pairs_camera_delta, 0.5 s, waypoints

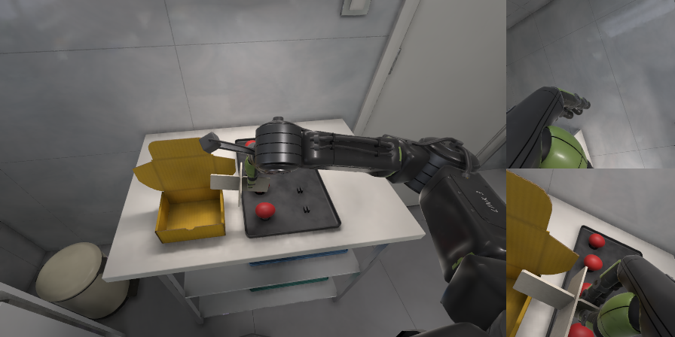R -6 28 538, -16 69 71, 5 -71 70, 0, tips 15 39 124, 24 52 126, 6 54 125, -10 42 56, -22 42 51. L -510 78 165, 50 -70 51, 80 15 -58, 96, tips 15 12 123, 21 -106 124, 4 -106 125, -13 -107 122, -28 -104 102. Base. Head -13 46. Camera 1375, 0 -69 -72

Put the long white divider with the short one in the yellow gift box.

R: position x=-131 y=+39 z=+15 rotation rx=+1.6 ry=-0.4 rz=-13.8 thumb thumb_x=+1 thumb_y=+8 thumb_z=-3 index index_x=-2 index_y=-6 index_z=-2 middle middle_x=+0 middle_y=-2 middle_z=-2 ring ring_x=+0 ring_y=+0 ring_z=+0 little little_x=+1 little_y=+0 little_z=+0 | L: position x=-1 y=+0 z=+0 rotation rx=+0.1 ry=+0.0 rz=+0.1 | base forward=+0 left=+0 turn_left=+0.0
